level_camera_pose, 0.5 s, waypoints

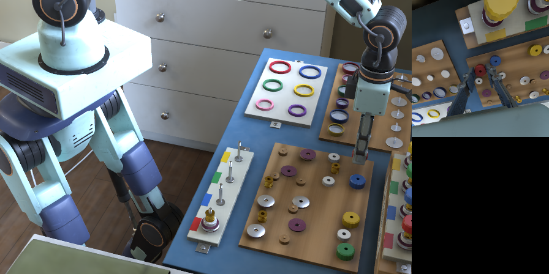R 325 807 981, 1 100 0, -30 0 -95, 31. Base. Camera 873, 0 62 78, 100 0 0
R581702495501600500470500405031 B500500500

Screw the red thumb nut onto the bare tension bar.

R538693471500600500470500405019
